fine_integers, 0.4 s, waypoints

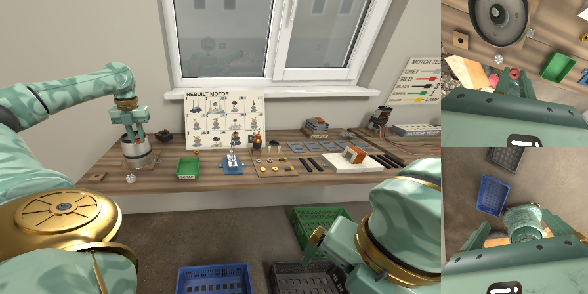R 411 13 123, 1 0 -100, 0 -100 0, 110. L 294 660 166, -2 1 -100, 86 -51 -2, 21. Base. Head 50 32. Camera 197 69 455, 55 65 -53, 77 -64 0
41054,1251,12266,-31414,-39,-127,11000,29365,66013,16649,-27100,-15483,140,2068,0,0,0,8727,5583

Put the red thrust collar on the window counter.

41074,1263,12273,-31408,-38,-147,11000,29038,61836,7093,-27189,-15533,206,0,-4,-7,-1,8720,5582
